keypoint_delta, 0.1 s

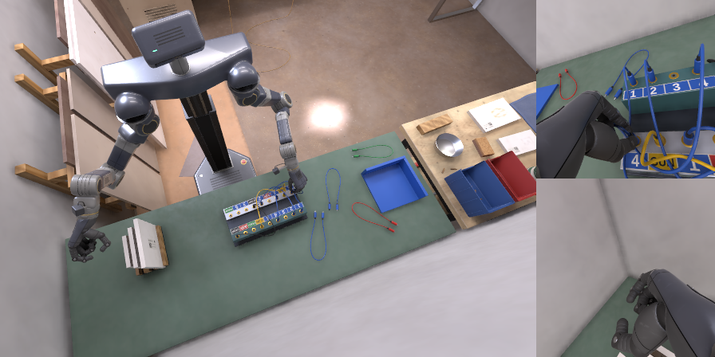R -544 847 41, 46 64 -61, -79 -1 -61, 15, tips 17 26 106, 17 68 107, 6 44 74, -10 40 66, -22 40 59. L 142 1189 377, -15 97 -18, -71 2 70, 0, tips 17 -36 124, 16 -55 126, 6 -44 67, -10 -42 60, -22 -40 54. Base. Camera 2131, 1 94 35, 100 -1 0

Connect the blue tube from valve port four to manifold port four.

R500500500503499503496499497t500500500i500500500m500500500r500500500l500500500 L499497499496500504502500498t499493498i501509497m500500500r500500500l501500500 B500500500
